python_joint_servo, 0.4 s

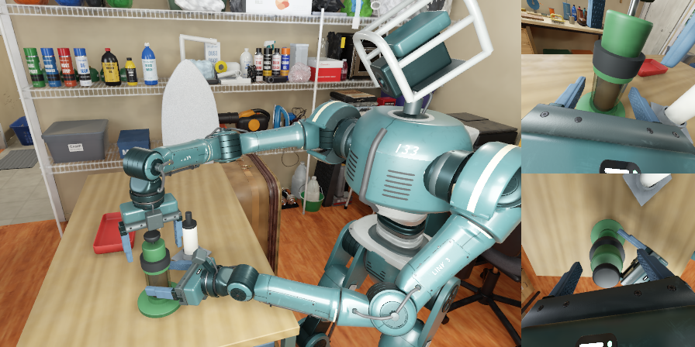R joints 82 26 -69 61 -106 101 125, 598 -212 161, 1 0 -100, -100 6 -1, 99. L joints 42 -7 -54 61 -146 14 -5, 592 -204 77, 62 -76 -20, -77 -63 0, 78. Torso joints 432. Base. Camera 745 405 628, -53 -74 -42, -82 57 2
right.servo_j([1.430, 0.457, -1.201, 1.061, -1.843, 1.767, 2.181])
right.gripper.move(0.099)
left.servo_j([0.725, -0.118, -0.949, 1.060, -2.549, 0.242, -0.082])
left.gripper.move(0.078)
torso.move(0.432)
base.move(0.000, 0.000, 0.000)

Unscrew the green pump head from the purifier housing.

right.servo_j([1.386, 0.461, -1.215, 1.064, -1.859, 1.718, 2.180])
right.gripper.move(0.044)
left.servo_j([0.824, -0.182, -1.038, 0.871, -2.437, 0.143, -0.098])
left.gripper.move(0.032)
